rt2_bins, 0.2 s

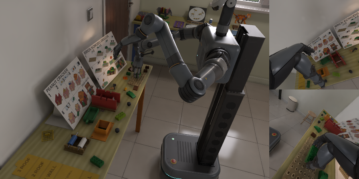R 506 -188 47, 0 -1 -100, 19 98 -1, 58, tips 17 7 124, 27 81 125, 6 81 125, -13 42 57. L 543 246 423, 0 0 -100, -100 0 0, 96, tips 17 13 122, 29 -106 123, 6 -107 125, -18 -107 121. Camera 424 1286 977, 5 -81 -59, -99 -12 7

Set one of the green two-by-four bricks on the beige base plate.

0 128 127 125 126 127 128 141 128 128 128 128 128 128 128 128 128 128 128 128 128 128 128 128 128 128 0 128 128 128 128 128 128 128 128 128 128 128 128
